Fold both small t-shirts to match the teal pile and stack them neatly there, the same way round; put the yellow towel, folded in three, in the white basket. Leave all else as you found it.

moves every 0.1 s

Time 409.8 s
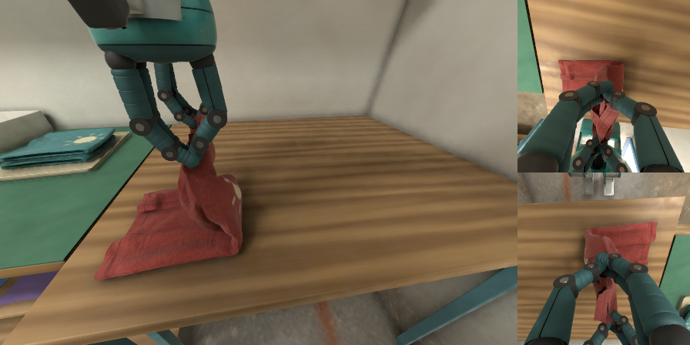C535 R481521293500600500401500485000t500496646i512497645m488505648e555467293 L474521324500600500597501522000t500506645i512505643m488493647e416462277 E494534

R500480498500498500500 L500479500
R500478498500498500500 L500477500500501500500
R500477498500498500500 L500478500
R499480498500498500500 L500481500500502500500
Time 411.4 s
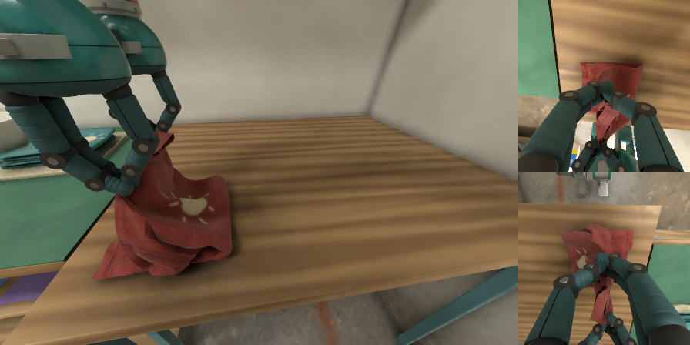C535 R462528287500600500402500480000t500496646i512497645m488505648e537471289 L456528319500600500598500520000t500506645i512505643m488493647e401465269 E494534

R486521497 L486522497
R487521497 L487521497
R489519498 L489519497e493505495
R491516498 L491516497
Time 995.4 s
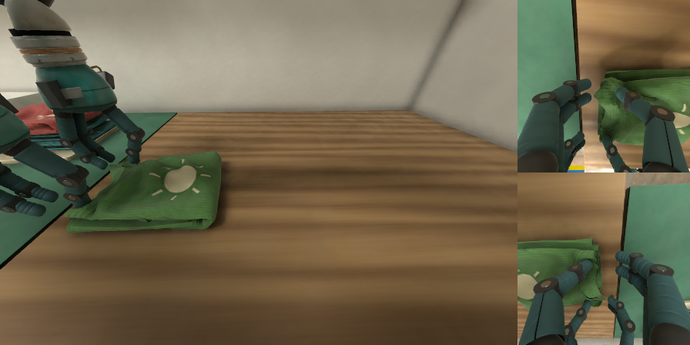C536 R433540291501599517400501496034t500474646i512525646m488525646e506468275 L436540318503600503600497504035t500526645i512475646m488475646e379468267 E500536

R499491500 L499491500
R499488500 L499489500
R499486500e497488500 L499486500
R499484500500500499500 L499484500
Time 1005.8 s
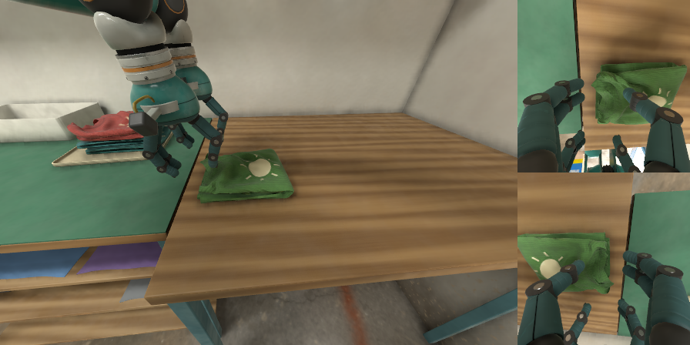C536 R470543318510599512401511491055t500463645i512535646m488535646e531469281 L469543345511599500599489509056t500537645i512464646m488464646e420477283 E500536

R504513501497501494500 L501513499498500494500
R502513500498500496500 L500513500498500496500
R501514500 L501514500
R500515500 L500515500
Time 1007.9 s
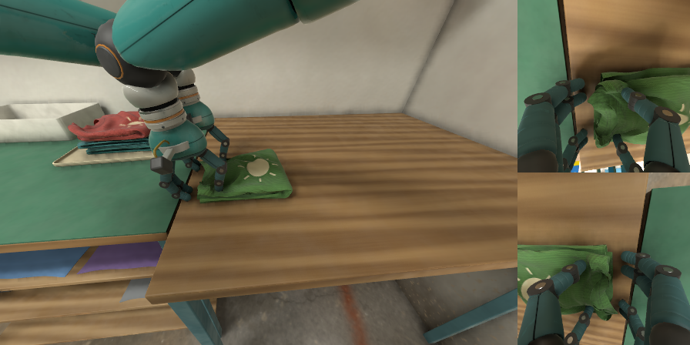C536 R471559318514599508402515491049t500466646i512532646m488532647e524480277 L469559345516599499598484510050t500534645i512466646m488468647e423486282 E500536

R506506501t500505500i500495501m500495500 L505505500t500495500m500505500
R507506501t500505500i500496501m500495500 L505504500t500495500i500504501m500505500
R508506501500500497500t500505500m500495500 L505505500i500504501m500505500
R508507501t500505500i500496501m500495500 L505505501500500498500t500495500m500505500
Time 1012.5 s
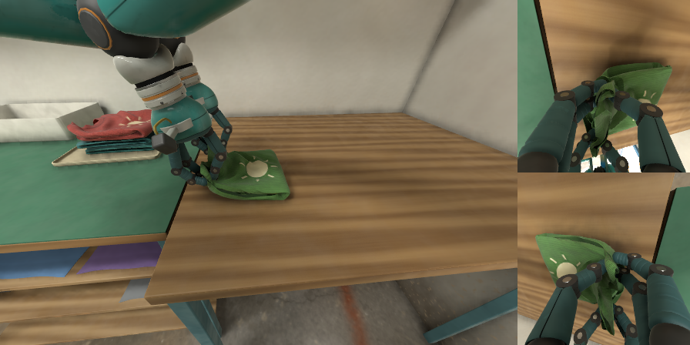C536 R478549319526596509404527492000t500500644i512520643m488512650e525473278 L475549345527596500596473510000t500511644i512497646m488496645e420483282 E500536

R500495499500499502500 L500495500499500502500
R500496500499500502500 L500496500500500502500
R500498500 L500498499
L499500499499500501500
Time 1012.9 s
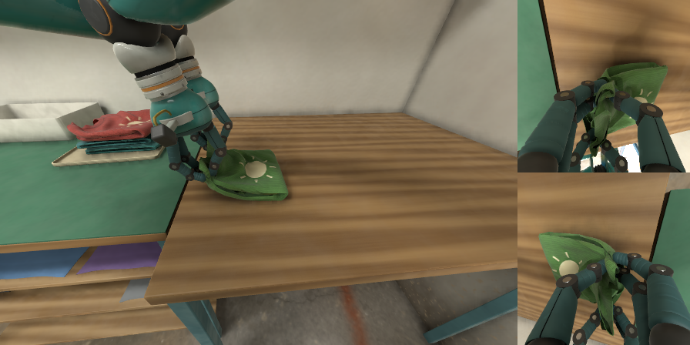C536 R477547318524597509403524492000t500500644i512520643m488512650e527472280 L475547345525597500596476510000t500511644i512497646m488496645e421481282 E500536

R500500499500500500500
hold
L501501500
hold
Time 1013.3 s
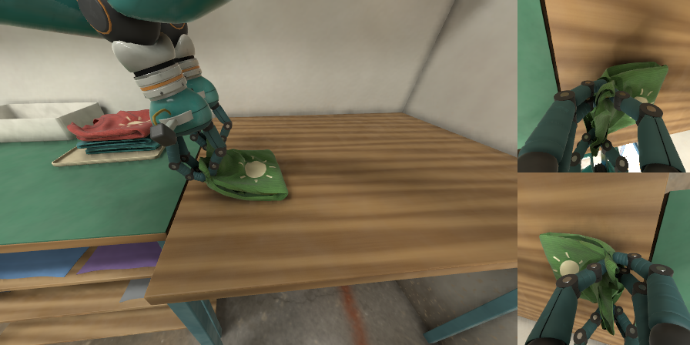C536 R477547318524597509403524492000t500500644i512520643m488512650e528472280 L475547345524597499597476510000t500511644i512497646m488496645e421481283 E500536

hold
hold
R500501500
hold
L500502500
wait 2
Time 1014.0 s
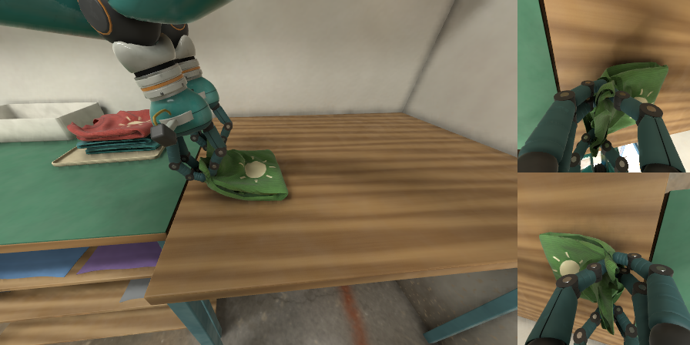C536 R477547318524597509403524492000t500500644i512520643m488512650e528472280 L475547345524597499597476510000t500511644i512497646m488496645e422481283 E500536

hold
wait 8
R498500500 L498500500501500500500
R496500501501500500500 L495500500
R493500501 L492500501501500500500
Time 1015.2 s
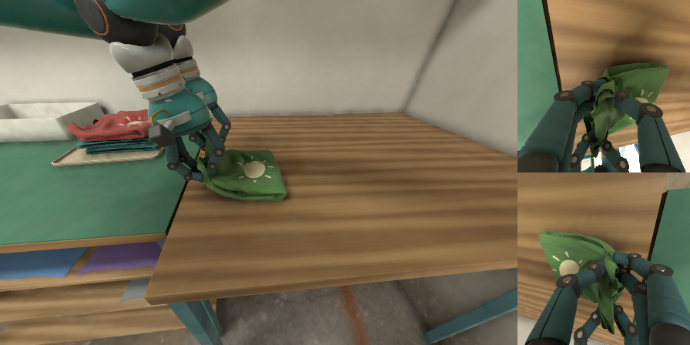C536 R476547319524597510403524492000t500500644i512520643m488512650e527472279 L474547345524597500597476509000t500511644i512497646m488496645e420481282 E500536

R490500502502500500500 L491500502501500500500
R488499502 L489499503502500500500
R487499503502499501500 L487499502
R488500502502499501500 L488499502502499500500
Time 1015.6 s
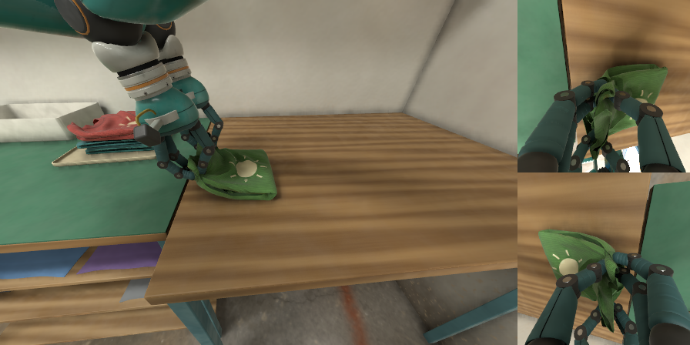C536 R471547320523597512403524492000t500500644i512520643m488512650e521473276 L469547346524597502597476509000t500511644i512497646m488496645e417481281 E500536

R490500502502500500500 L490500502
R492500502502500500500 L493500502501500500500
R495500501 L494500501
R497500500
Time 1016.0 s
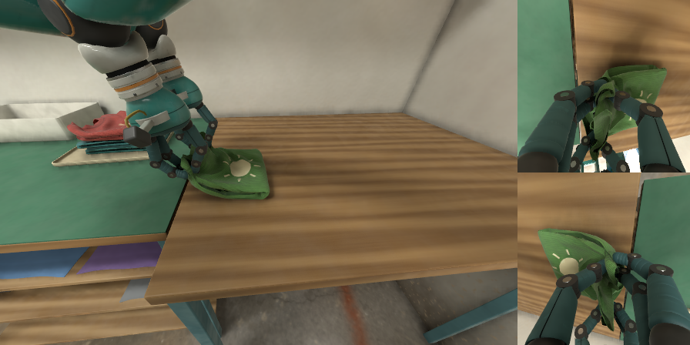C536 R468547320523596514403524492000t500500644i512520643m488512650e517474274 L466547347524597504597476509000t500511644i512497646m488496645e415481281 E500536

L499500500
R500500500
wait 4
L500499500
hold
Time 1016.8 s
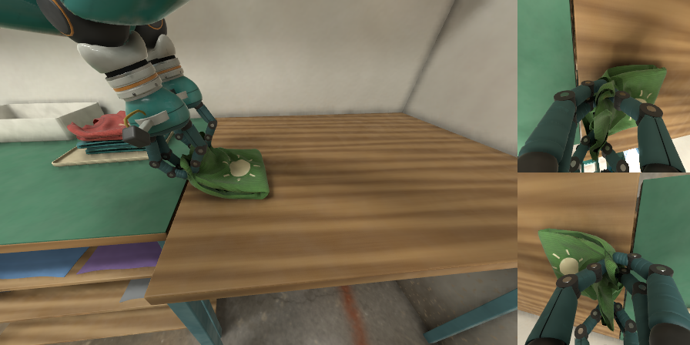C536 R468547320523596514403524492000t500500644i512520643m488512650e517474274 L466547347524597504597476509000t500511644i512497646m488496645e414481280 E500536

hold
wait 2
R501500500 L501500500 B500501499
R502500500 L502500500 B499503498
R503500500 L503500501501499500500 B499506497
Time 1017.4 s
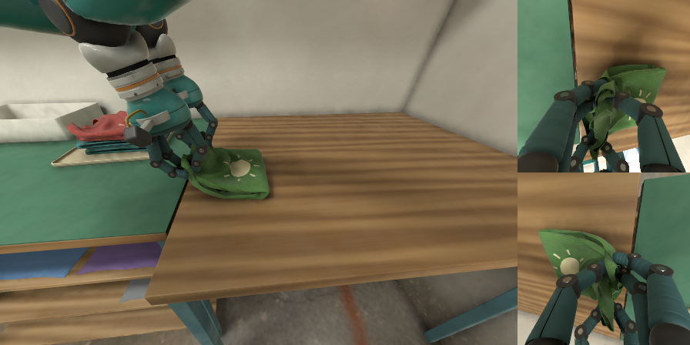C536 R469547320523596514403524492000t500500644i512520643m488512650e517474274 L467547347524597504597476509000t500511644i512497646m488496645e415481280 E500536

R504500500500499500500 L503500500 B499508496
R505500500 L503500500500499500500 B499510495
R506501501500499500500 L504501501 B498511494
R507500501500498500500 L505500501500498500500 B498512494
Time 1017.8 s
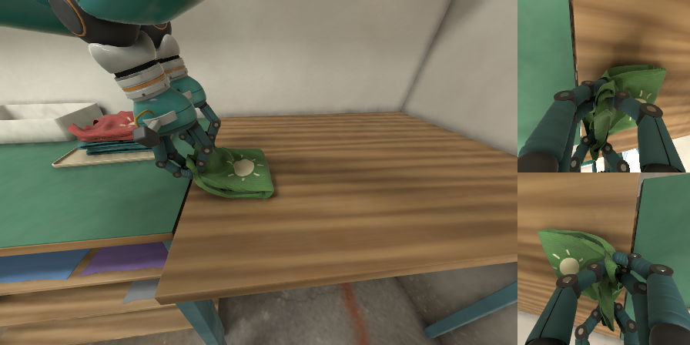C536 R471547320522596515403524490000t500500644i512520643m488512650e521473276 L468547347524597504596476511000t500511644i512497646m488496645e416481281 E500536

R508500500 L506499500 B498514493
R508500501500499499500 L507499500500499500500 B498515492
R508501501500498499500e508495504 L507501501500498500500 B498515492
R508500501 L507501501500498500500 B498516492
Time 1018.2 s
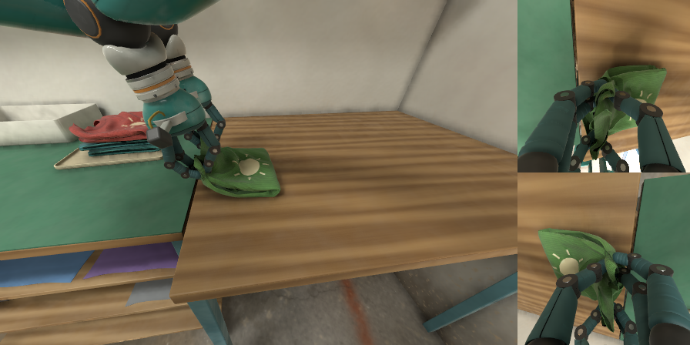C536 R475547321523596516404525488000t500500644i512520643m488512650e526472279 L471547347524597505596476513000t500511644i512497646m488496645e418481281 E500536

R509499501500499500500 L508499501500498500500 B498516491
R509500500499498500500 L507500501 B497516491
R508500500 L506500501500498500500 B497515492
R508500501500499500500 L507500500 B498515492
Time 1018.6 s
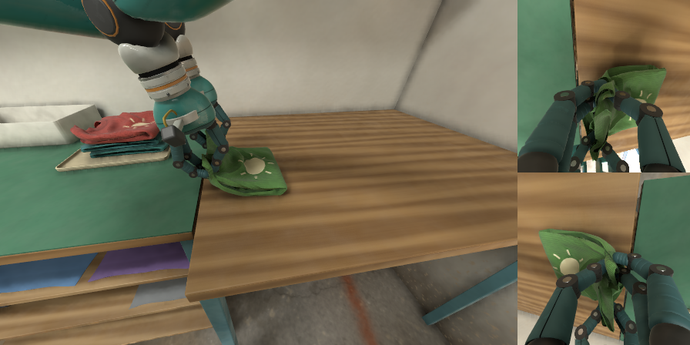C536 R478547321522596515404524486000t500500644i512520643m488512650e530470281 L474547348523597506596476516000t500511644i512497646m488496645e420481282 E500536

R508500501500499500500 L507500501500499500500 B498514493
R508500502500499500500 L506501502500499500500 B498513493
R506500501500498500500 L505500501500498500500 B499511494
R505500500 L505499500 B499509495
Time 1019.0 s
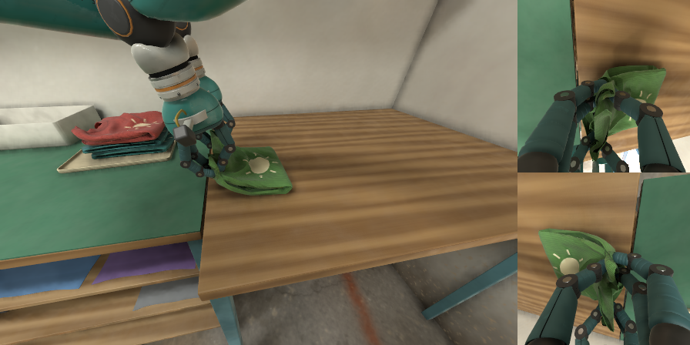C536 R481547322522596516404524484000t500500644i512520643m488512650e534470282 L477547348523597506595476518000t500511644i512497646m488496645e422481283 E500536

R504500500 L504500500 B499507496
R504500501 B499506497
L501499500 B499504498
R501500500
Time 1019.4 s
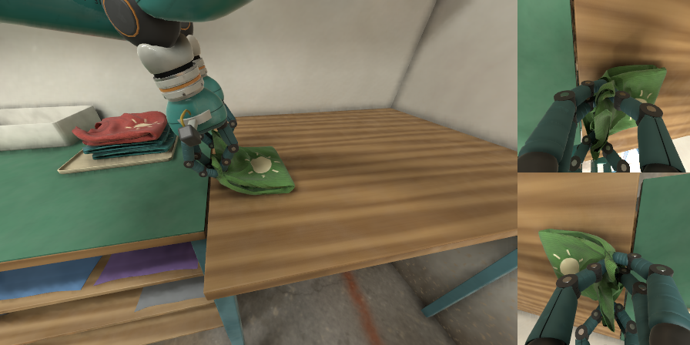C536 R482547322522596516404524483000t500500644i512520643m488512650e535469283 L478547348523597506595476518000t500511644i512497646m488496645e422481283 E500536

L501500501500499500500 B500501499
R502500500500499500500 B500502498
R501500501 L501500501 B499504497
R501500501500499500500 L500500501500499500500 B498506496
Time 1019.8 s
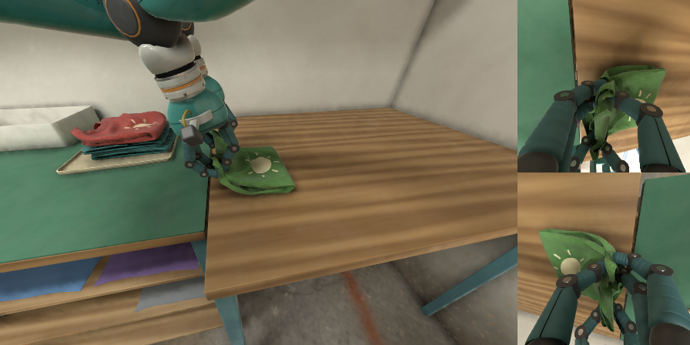C536 R483547322521596516405524482000t500500644i512520643m488512650e535469283 L478547348523597506595476519000t500511644i512497646m488496645e423481283 E500536

R501500501500499500500 B498507495
R502500501500499500500 L501500501500498500500 B498509493
R503500502500498500500 L502500502 B497510492
R504500502 L502500502500498500500 B497512490
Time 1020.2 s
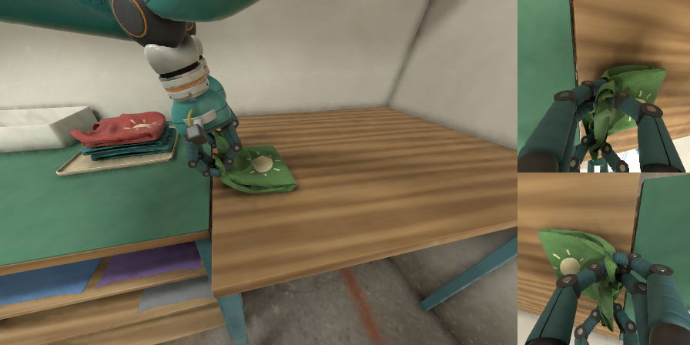C536 R484547323521596517405524480000t500500644i512520643m488512650e537469283 L478547349523597507595476521000t500511644i512497646m488496645e424481283 E500536

R504500502500498500500 L501499501500498500500 B497513490
R504500502500498500500 L502500502500498500500 B497514489
R504500502500498500500 L502501502500498500500 B496514489
R505500503500498500500 L503500502500497500500 B496515488
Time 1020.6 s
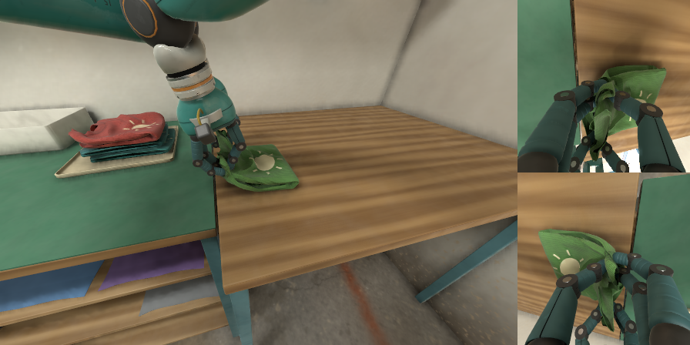C536 R486547324520596518406524477000t500500644i512520643m488512650e539469284 L479547350523597508594476524000t500511644i512497646m488496645e425481283 E500536

R505500503500497500500 L502499502500497500500 B496515487
R504500503500497500500 L502500503500498500500 B496516487
R504500503500497500500 L502501503500498500500 B496516487
R505500503 L502500502500497500500 B496516488
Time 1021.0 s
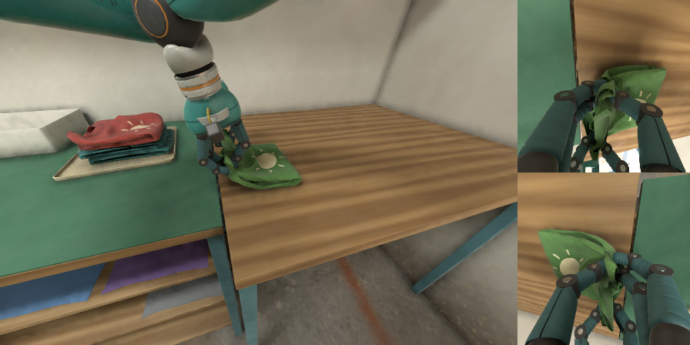C536 R488547325519596519407524473000t500500644i512520643m488512650e541469285 L480547351522597508593476527000t500511644i512497646m488496645e427481284 E500536

R505500503500498500500 L502500502500497500500 B496516488
R504500503500497500500 L502500502500498500500 B496515488
R504500503 L502500502500498500500 B496514488
R504500502500498500500 L502500502500497500500 B496513489
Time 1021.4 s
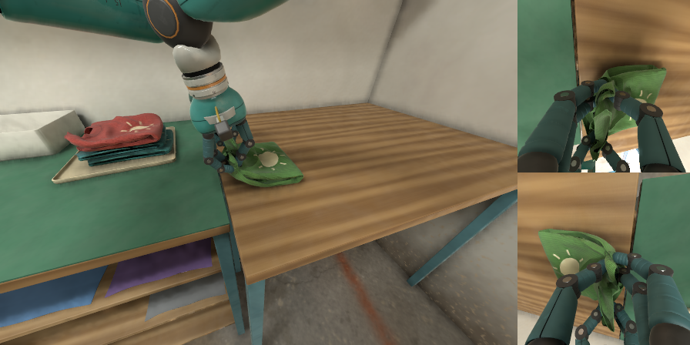C536 R490547326519596519407524471000t500500644i512520643m488512650e543468285 L481547352522597509592476531000t500511644i512497646m488496645e428481284 E500536

R504500502499498500500 L502500502 B497513490
R503500502499498500500 L502500502501498500500 B497512491
R502500502 L501500502 B497510492
R503500502500499499500 L501500502500499500500 B498508493
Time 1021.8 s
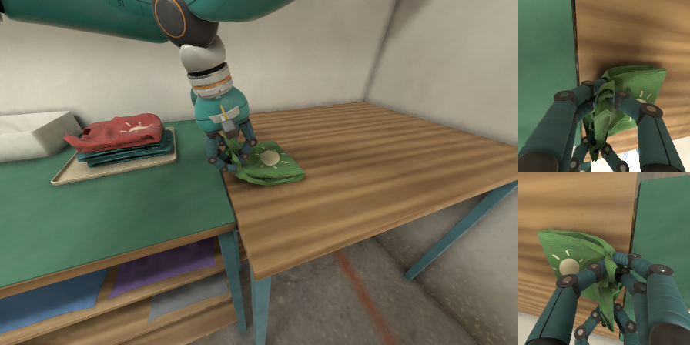C536 R491547327518596519408524468000t500500644i512520643m488512650e545468285 L482547352522597510591476533000t500511644i512497646m488496645e429481284 E500536

R503500501501499500500 L502499501500499500500 B498507494
R502500501500499500500 B499506496
R501500501500499500500 L500500501500499500500 B499504497
hold
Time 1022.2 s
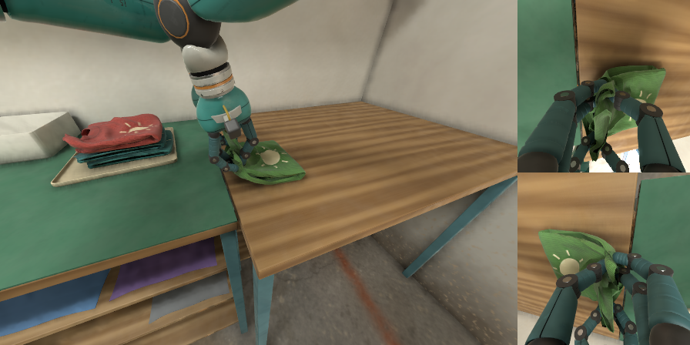C536 R491547328518596520409524467000t500500644i512520643m488512650e545468285 L482547353522597511591476534000t500511644i512497646m488496645e429480284 E500536

R502500500 L502500500
R504500500 L504500500 B500501500
R504500500 L504500500 B501503499
R503500499 L504500499 B501505499
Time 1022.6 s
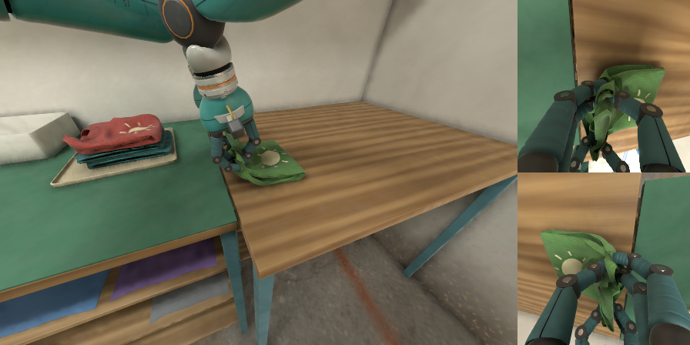C536 R493547328518596520409524467000t500500644i512520643m488512650e546468285 L483547353522597511591476534000t500511644i512497646m488496645e430481284 E500536

R504500499 L505500499 B501507499
R507500499e506495501 L507500499 B501508499
R509500499 L508500499 B501510499
R510500498 L509500499 B501511499
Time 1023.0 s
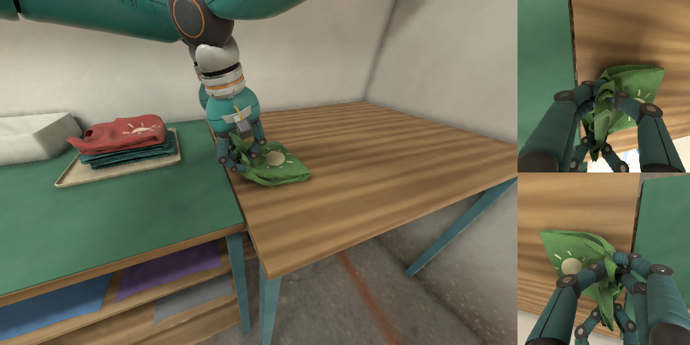C536 R496547327518596520409524467000t500500644i512520643m488512650e549467286 L487547352522597511591476534000t500511644i512497646m488496645e432481284 E500536

R510501498 L509500498500499500500 B502512498
R511500498 L510500498 B502513498
R512500498499499500500 L512500498 B502514498
R513500497 L512500498 B502514498
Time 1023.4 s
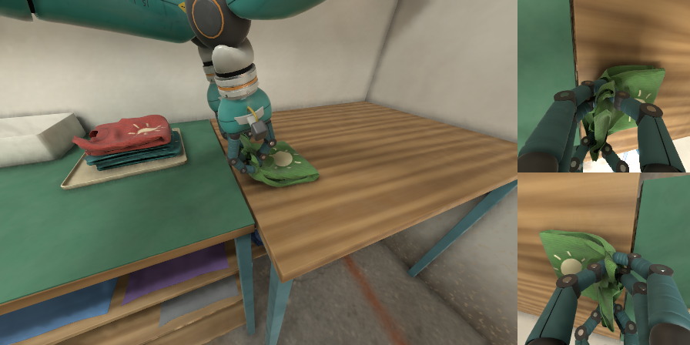C536 R501547326518596519409524466000t500500644i512520643m488512650e555466286 L491547351522597511590476535000t500511644i512497646m488496645e435480285 E500536

R513500497 L513499497 B502515498
R514500498 L514500497 B502516498
R515500498 L514500498500499500500 B503517497
R514500498500499500500 L514500498 B503517497
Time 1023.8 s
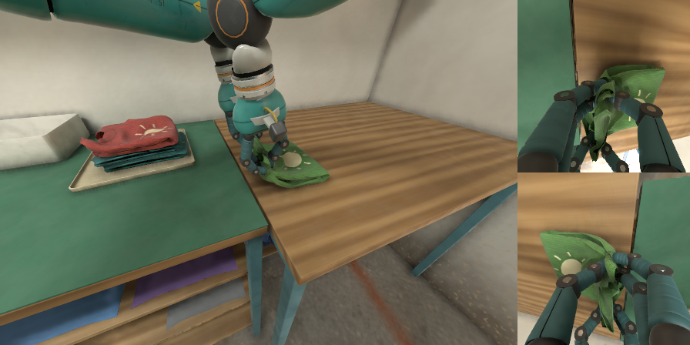C536 R507547325518596520409524465000t500500644i512520643m488512650e561465286 L497547350521597511590476536000t500511644i512497646m488496645e439480285 E500536

R515500498 L514500498 B502516497
R514500497 L514500498 B502516498
R515499497 L514499497500499500500 B502516498
R514500498 L513500498 B503516498
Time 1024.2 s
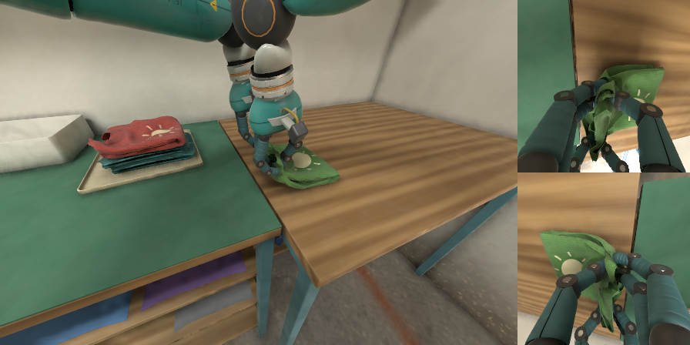C536 R513547324518596520409524465000t500500644i512520643m488512650e567464286 L503547349521597511590476537000t500511644i512497646m488496645e444480285 E500536

R512501498500499499500e510495499 L512501498 B502515498
R512501499e509494499 L512500499 B502514498
R512500498 L512500498 B502513498
R512499498 L511499498 B502512498
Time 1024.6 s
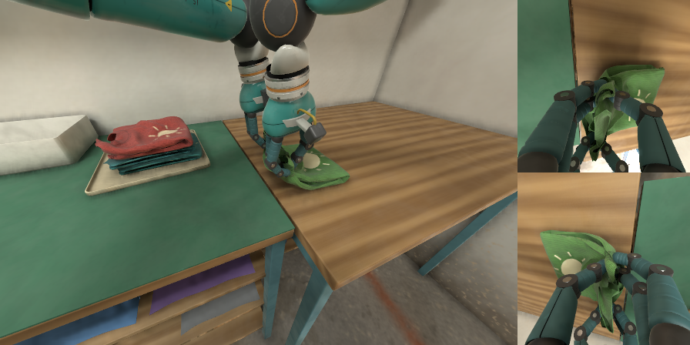C536 R518547324518596520410524464000t500500644i512520643m488512650e571462286 L508547348521597511590476537000t500511644i512497646m488496645e448480285 E500536

R510500499 L509500499500499500500 B502511498
R508500499 L508500499 B501510498
R507500499 L507500499 B501509499
R506500498 L506500499 B501507499
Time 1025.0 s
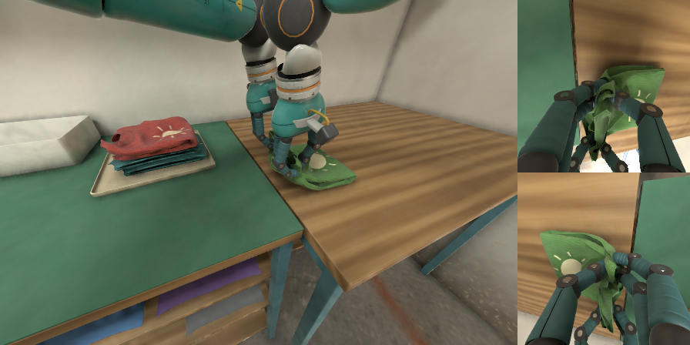C536 R522547323518596520410524464000t500500644i512520643m488512650e575462285 L512547348521597511590476537000t500511644i512497646m488496645e451480285 E500536

R505500499 L505500499 B501505499
R504500500 B501503500
L502500500 B500502500
R500500499500499500500
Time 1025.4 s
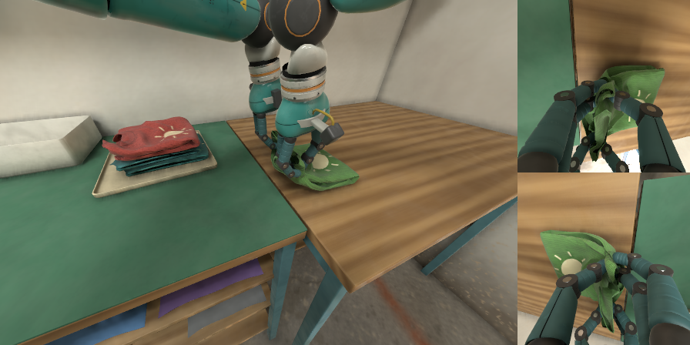C536 R523547323518596520410524464000t500500644i512520643m488512650e576461285 L513547348521597511590476537000t500511644i512497646m488496645e452480284 E500536

R501500498 L501500499 B501501500
R503500498 L502500498 B502503500
R505501498 L505501498 B503505500
R507500496 L506500496 B504507501
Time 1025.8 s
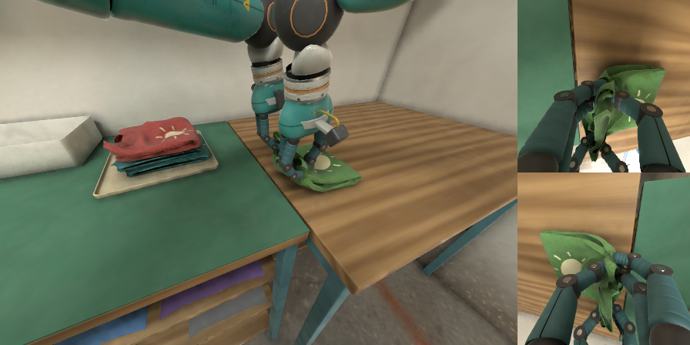C536 R524547322518596520410524463000t500500644i512520643m488512650e577461284 L514547347521597511590476538000t500511644i512497646m488496645e453480284 E500536

R509499495500501500500 L508499495 B505508501
R510500494 L510500494 B506510501
R512501494 L513501494 B506511501
R513500493 L514500494 B507512501
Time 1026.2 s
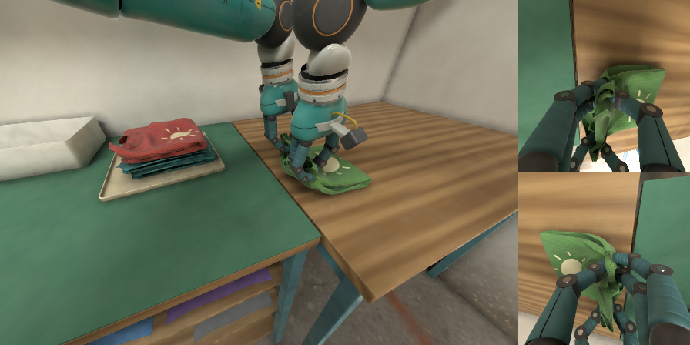C536 R529547319518596520410524464000t500500644i512520643m488512650e582460283 L519547344521597511590476537000t500511644i512497646m488496645e455480284 E500536

R513500492 L514499493 B507512501
R514500492 L515499492 B508513502
R515500491 L515500491500501500500 B508514502
R515500491 L515500492 B508514501
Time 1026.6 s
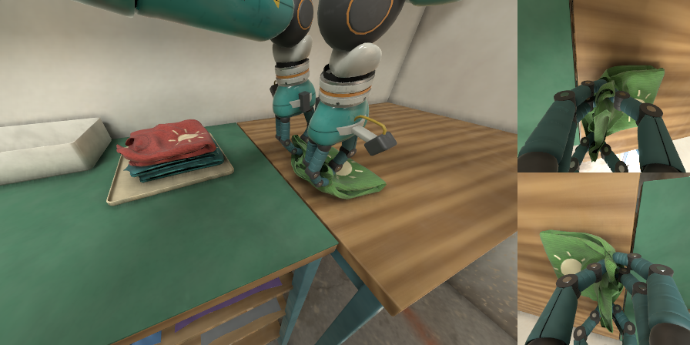C536 R535547316518596520410524464000t500500644i512520643m488512650e588459281 L525547341521597511590476537000t500511644i512497646m488496645e459480283 E500536

R515500491500501500500 L515500492 B508514501
R515500492 L515500491 B508513501
R514500492 L514500492 B508513502
R513500492e511494494 L514500492 B508513502
